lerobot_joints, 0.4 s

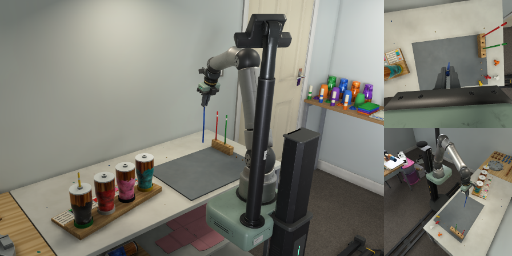R joints 21 20 -2 90 8 54 -25, 580 -201 373, 28 -1 -96, -3 -100 0, 7. Torso joints 586. Base. Camera -766 1060 986, 70 -61 -38, -65 -76 2
{"j1.pos": 21.0, "j2.pos": 20.3, "j3.pos": -2.2, "j4.pos": 90.4, "j5.pos": 8.2, "j6.pos": 54.3, "j7.pos": -25.0, "grip.pos": 7, "t1.pos": 586.4, "forward.pos": 0.0, "left.pos": 0.0, "turn_left.pos": 0.0}

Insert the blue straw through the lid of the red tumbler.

{"j1.pos": 12.5, "j2.pos": 14.2, "j3.pos": 0.2, "j4.pos": 95.4, "j5.pos": 4.5, "j6.pos": 55.2, "j7.pos": -16.3, "grip.pos": 7, "t1.pos": 586.4, "forward.pos": 0.0, "left.pos": 0.0, "turn_left.pos": 0.0}
